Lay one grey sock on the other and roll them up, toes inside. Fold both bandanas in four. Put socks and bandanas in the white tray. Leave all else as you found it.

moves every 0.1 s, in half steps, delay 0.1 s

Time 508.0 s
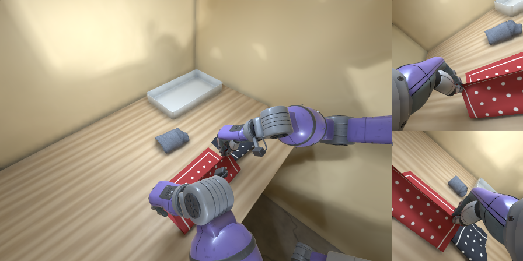C546 R525625344504600498418505557000t514540625i523550626m504550626r487547621e611598347 L482625298505600497588494454000t515459624i523450625m504453626r487453621e530602227

R458548540484500478500 L456544540490500479500
R465548533486502479500 L463546531490498479500
R471546528490502481500 L468546525490498481500
R474546524489500483500 L472544524489500483500
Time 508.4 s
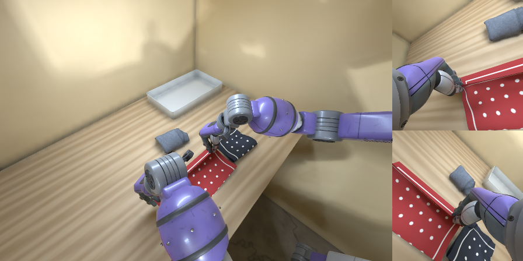C546 R516634351521597485421526556000t514540625i523550626m504550626r487547621e599592344 L474634306523597488586474455000t515459624i523450625m504453626r487453621e526593242

R482536519491500489500 L480534518493500487500
R493516509496500496500 L491518507
R500504502t502512496i498494498m500496498r500502501 Lt501490496i498507497m500502498r500498501
Rt501502498i498502500m500504499r500509501 Lt501499499i499498500m500494500r500491501
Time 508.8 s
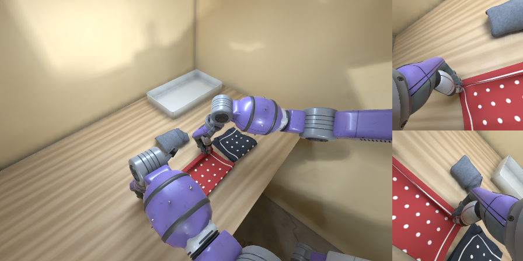C546 R513640354528594480423535554000t514540625i523550626m504550627r487547621e593589342 L471640309531594484583466456000t515459624i523450625m504452626r487453621e525587249

Rt501491499i499512500m500510498r500514501 Lt500510500i499487501m500488501r499485501
Rt501488500i499515501m500515500r500515500 Lt500514501i499484501m500486500r500484500
Rt501488500i500515500m500513500r500510499 Lt500513500i499486500m500488499
Ri500507499r500507500 Li499494499m500492499r501494499
